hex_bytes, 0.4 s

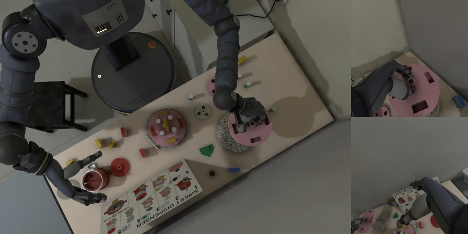R -205 740 -66, 82 54 17, 8 18 -98, 96, tips 15 -12 123, 21 106 124, 4 106 125, -13 107 122, -28 104 102. L 280 992 105, 12 92 -38, -96 1 -28, 18, tips 16 -32 124, 24 -66 125, 5 -65 124, -10 -43 56, -22 -42 51. Camera 1201, 0 99 13, 100 0 0

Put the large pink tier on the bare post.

8008008018008008000008008008008008008008008008008008008008008008008248948F17F480780FF6B800800800800800800800800800800800800800800800
